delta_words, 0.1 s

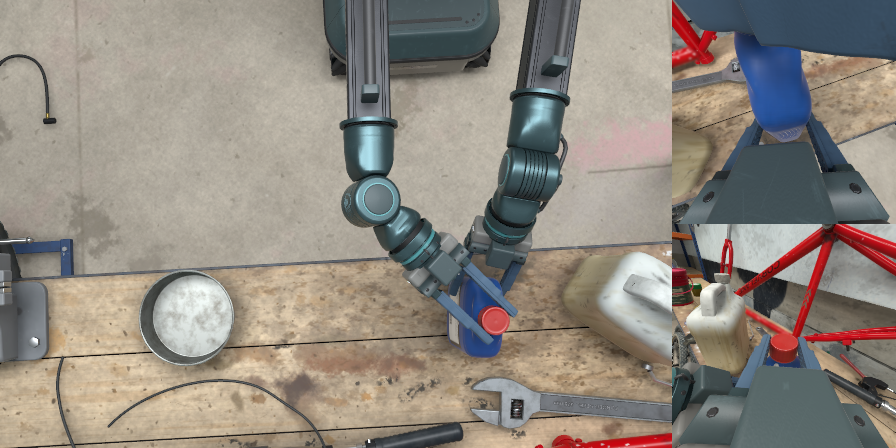R 213 915 -62, 72 20 -66, -68 0 -74, 38. L 214 1043 -24, -14 74 -66, -98 0 21, 58. Camera 1135, 0 100 8, 100 0 0

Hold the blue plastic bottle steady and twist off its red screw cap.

R right 2 down 1 ccw 14 close 10 L left 1 tipaway 0 close 10
